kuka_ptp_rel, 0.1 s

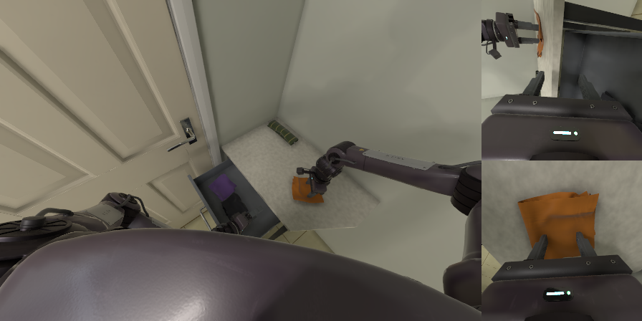R joints 74 44 -113 83 -55 -7 38, 466 -266 815, 0 0 -100, 100 2 0, 57. L joints 27 30 -118 87 54 -9 -48, 321 -32 798, 66 -67 -35, -24 25 -94, 69. Torso joints 833. Base. Head 9 57. Camera 123 9 1530, 53 8 -84, 15 -99 0

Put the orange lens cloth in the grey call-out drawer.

R: PTP_REL {A1 0.65, A2 -0.76, A3 -1.07, A4 0.74, A5 0.41, A6 -0.13, A7 -1.32}
